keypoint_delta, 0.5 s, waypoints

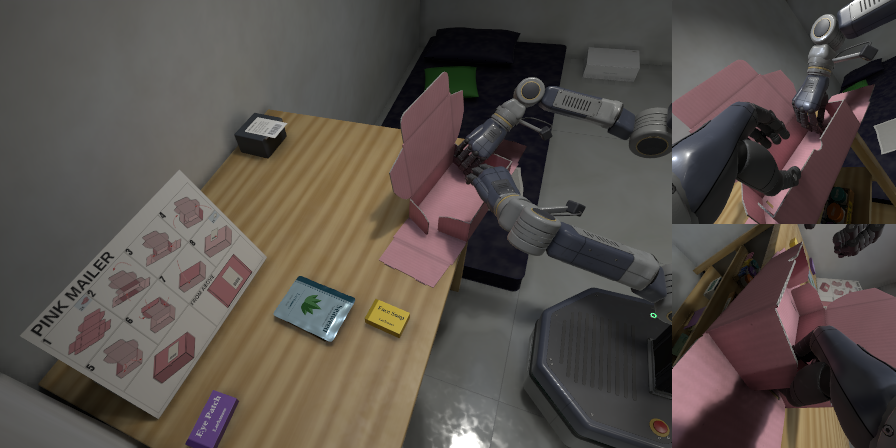R 253 814 856, -45 88 15, -58 -16 -80, 0, tips 19 43 122, 21 55 126, 5 51 124, -12 47 120, -27 47 109. L 253 715 664, -7 85 53, 12 53 -84, 40, tips 15 -21 124, 21 -75 125, 4 -76 125, -12 -77 121, -28 -79 109. Base. Camera 1613, -10 76 65, 99 14 0

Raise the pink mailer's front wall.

R497515487512499522507502514t501532482i498475488m500491495r500497499l500500500 L408483466504513442470534453t500503500i500500500m500500500r500500500l500500500 B500500500
